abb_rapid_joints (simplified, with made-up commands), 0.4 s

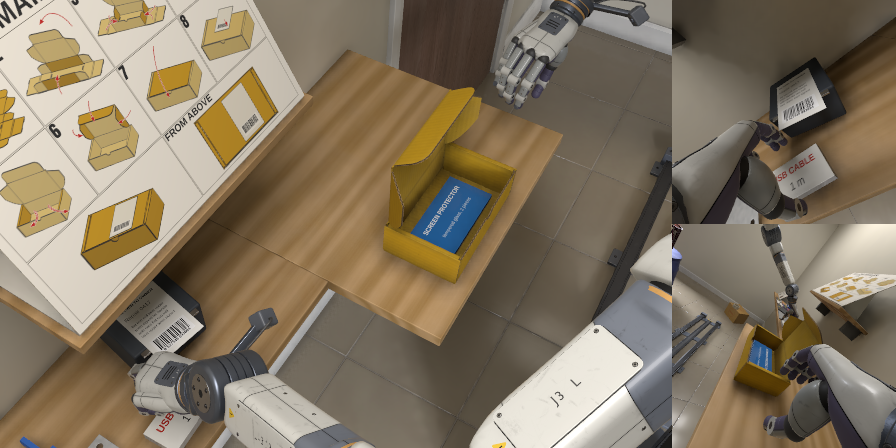R joints 2 66 -27 102 124 -53 -88, 396 -263 953, 7 37 -93, 18 91 37, 60, tips 15 9 124, 21 84 126, 4 85 126, -12 85 121, -27 87 110. L joints 39 61 -67 76 44 -26 39, 585 449 865, 7 0 -100, -100 -6 -7, 77, tips 15 -1 124, 24 -93 125, 6 -93 125, -10 -40 66, -21 -39 60. Torso joints 842. Base. Camera 176 699 1809, 32 -52 -79, -85 -53 0
T_ROB_R: MoveAbsJ [1.6,66.4,-26.7,102.1,124.0,-52.8,-88.1], v10, fine, tool0;
T_ROB_R: g_MoveTo 60.0;
T_ROB_R: Set_thumb [15.2,9.2,124.5];
T_ROB_R: Set_index [20.8,83.8,125.8];
T_ROB_R: Set_middle [3.8,84.5,125.6];
T_ROB_R: Set_ring [-12.4,84.6,121.4];
T_ROB_R: Set_little [-27.2,86.6,109.5];
T_ROB_L: MoveAbsJ [38.5,60.7,-66.6,76.3,43.7,-25.8,39.5], v10, fine, tool0;
T_ROB_L: g_MoveTo 76.9;
T_ROB_L: Set_thumb [15.1,-0.8,124.3];
T_ROB_L: Set_index [23.5,-92.6,125.3];
T_ROB_L: Set_middle [6.1,-92.8,125.4];
T_ROB_L: Set_ring [-9.6,-40.3,65.9];
T_ROB_L: Set_little [-21.4,-39.0,59.6];
Set_torso [841.5];
Set_base [0.0,0.0,0.0];

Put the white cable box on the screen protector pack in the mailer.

T_ROB_R: MoveAbsJ [1.5,66.4,-26.6,102.2,124.0,-52.8,-88.1], v10, fine, tool0;
T_ROB_R: Set_thumb [15.3,8.9,124.5];
T_ROB_R: Set_index [20.7,83.9,125.8];
T_ROB_R: Set_middle [3.9,84.7,125.7];
T_ROB_R: Set_ring [-12.4,85.2,121.4];
T_ROB_R: Set_little [-27.1,86.0,109.4];
T_ROB_L: MoveAbsJ [40.4,57.5,-69.8,69.5,51.9,-24.8,31.7], v80, fine, tool0;
T_ROB_L: g_MoveTo 76.7;
T_ROB_L: Set_thumb [15.4,-1.0,124.6];
T_ROB_L: Set_middle [6.1,-93.0,125.4];
T_ROB_L: Set_ring [-9.7,-40.2,65.9];
T_ROB_L: Set_little [-21.1,-39.1,58.8];
Set_base [0.0,-0.1,0.0];
